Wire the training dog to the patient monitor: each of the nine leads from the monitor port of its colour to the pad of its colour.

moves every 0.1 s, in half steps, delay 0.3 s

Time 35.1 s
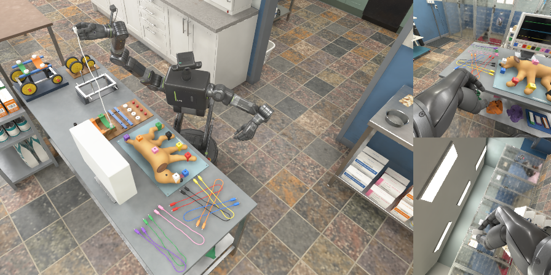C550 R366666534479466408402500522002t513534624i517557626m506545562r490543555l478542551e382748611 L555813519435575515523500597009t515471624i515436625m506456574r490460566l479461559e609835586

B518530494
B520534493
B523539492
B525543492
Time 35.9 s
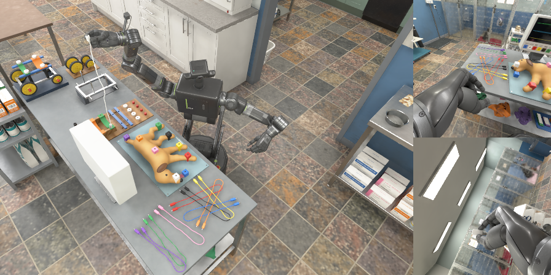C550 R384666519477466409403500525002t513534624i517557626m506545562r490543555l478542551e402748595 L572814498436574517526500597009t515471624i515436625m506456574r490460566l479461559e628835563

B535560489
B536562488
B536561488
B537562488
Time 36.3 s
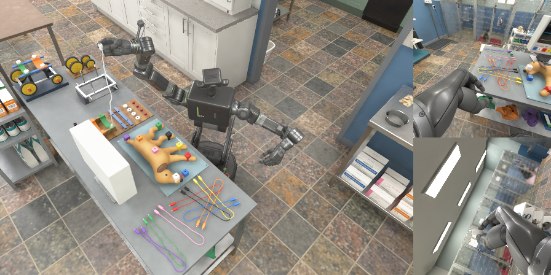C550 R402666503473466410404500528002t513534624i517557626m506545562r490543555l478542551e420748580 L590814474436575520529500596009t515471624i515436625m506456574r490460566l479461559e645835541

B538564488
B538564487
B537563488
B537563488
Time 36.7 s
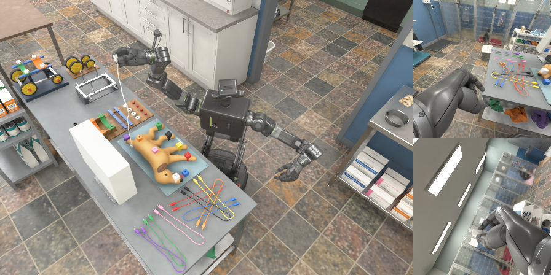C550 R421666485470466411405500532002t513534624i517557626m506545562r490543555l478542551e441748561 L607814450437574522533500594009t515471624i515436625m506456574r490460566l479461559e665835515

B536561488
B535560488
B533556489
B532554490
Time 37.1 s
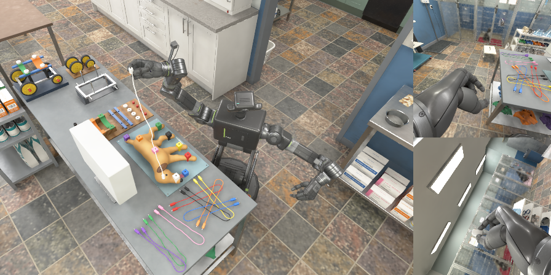C550 R437666468467466412406500535002t513534624i517557626m506545562r490543555l478542551e462748542 L622814427438574524536500593009t515471624i515436625m506456574r490460566l479461559e684835487

B530551490
R498500502 B527547491
B526544491
B523539493
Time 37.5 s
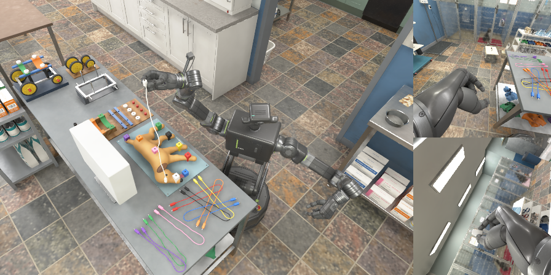C550 R454666448464466413408500538002t513534624i517557626m506545562r490543555l478542551e480748523 L637814401439574526539500592009t515471624i515436625m506456574r490460566l479461559e700835461

B520534494
B517529494
B514524495
B511519496
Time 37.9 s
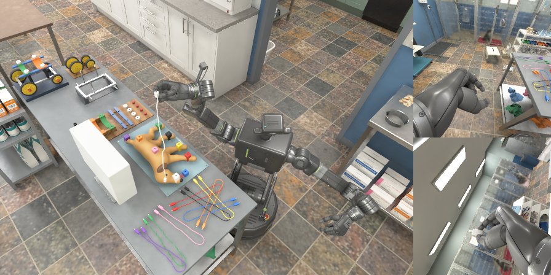C550 R465666435462466414409500541002t513534624i517557626m506545562r490543555l478542551e493748509 L647814383439574528542500591009t515471624i515436625m506456574r490460566l479461559e711835441

B507513498
B504508498
hold
hold
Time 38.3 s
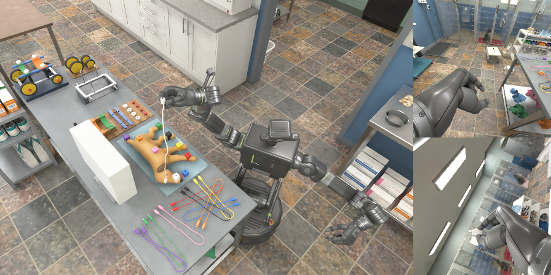C550 R470666428461466414409500542002t513534624i517557626m506545562r490543555l478542551e500748501 L652814373440574529543500590009t515471624i515436625m506456574r490460566l479461559e718835429

hold
hold
hold
hold
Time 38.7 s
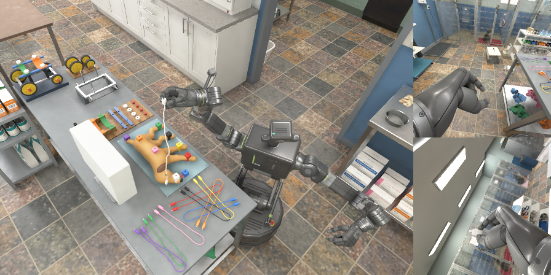C550 R471666428460466415409500542002t513534624i517557626m506545562r490543555l478542551e502748499 L652814373440574529543500590009t515471624i515436625m506456574r490460566l479461559e719835427

hold
hold
hold
hold
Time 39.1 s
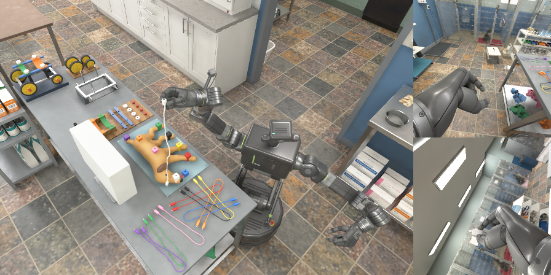C550 R471666427461466415409500542002t513534624i517557626m506545562r490543555l478542551e502748499 L652814372440574529543500590009t515471624i515436625m506456574r490460566l479461559e719835427

hold
hold
hold
hold
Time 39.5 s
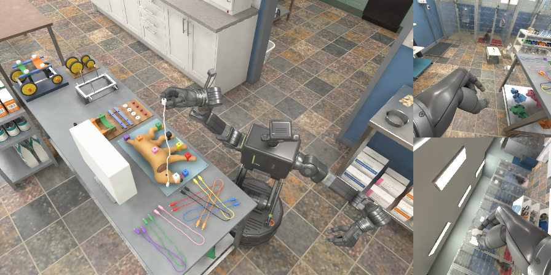C550 R471666427461466415409500542002t513534624i517557626m506545562r490543555l478542551e502748499 L652814372440574529543500590009t515471624i515436625m506456574r490460566l479461559e719835427

hold
R499512492
R501530478
R499550460
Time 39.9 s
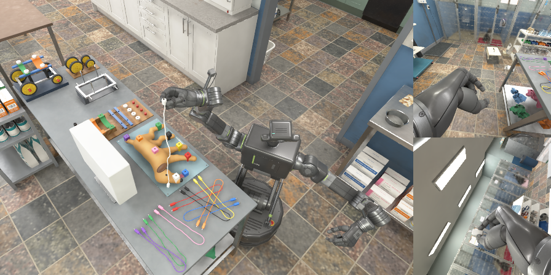C550 R471666427461466415409500542002t513534624i517557626m506545562r490543555l478542551e502748499 L652814372440574529543500590009t515471624i515436625m506456574r490460566l479461559e719835427

R499562448
R500574436504500494500
R502580432507498490500
R503582430511498485500
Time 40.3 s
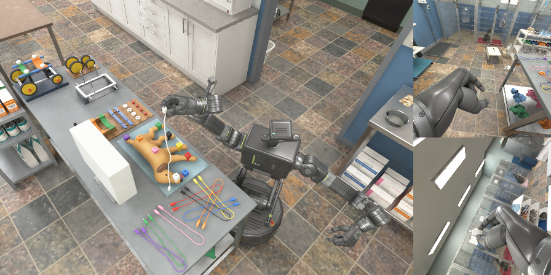C550 R471671423460466415409500542002t513534624i517557626m506545562r490543555l478542551e500750498 L652814372440574529543500590009t515471624i515436625m506456574r490460566l479461559e719835427

R504582432515498483500
R502586434515498481500t501512496
R500590440515498479500
R493596452515498479500
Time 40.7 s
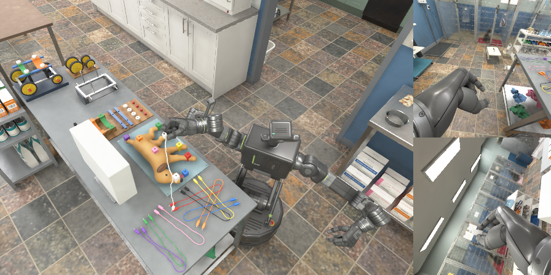C550 R472689407459474413409504542002t513534624i517557626m506545562r490543555l478542551e496754493 L652814372440574529543500590009t515471624i515436625m506456574r490460566l479461559e719835427

R486598467515498481500t502513496i501487495
R475604490515500481500t502511497i501488496
R471604510515500481500t503511497e461532523
R464598532515498479500t503513496i502487495e456534539
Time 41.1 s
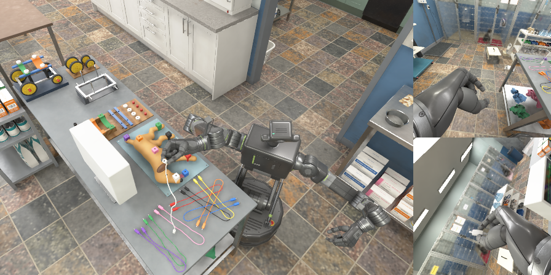C550 R472709395458489410410512541001t512535624i517557626m506545562r490543555l478542551e495758486 L652814372440574529543500590009t515471624i515436625m506456574r490460566l479461559e719835427

R461592547515498479500t503515495i503484494e455536549
R460588559515498479500t503518494i503482493
R458584563515498481500t504521492i504480491
R458580565515498481500t504523491i504478490
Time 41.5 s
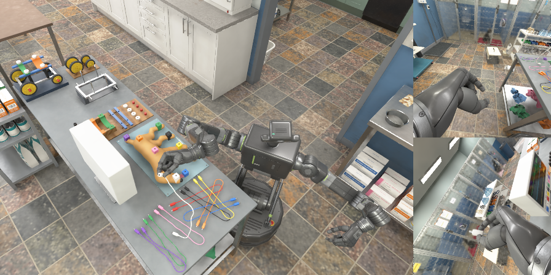C550 R466730397458503409412520542002t512534624i516557626m506545562r490543555l478542551e488764490 L652814372440574529543500590009t515471624i515436625m506456574r490460566l479461559e719835427

R458580565515498481500t505525490i505476489
R458580565515498481500
R456582567515498479500
R456584567515498479500t505521492i504479491
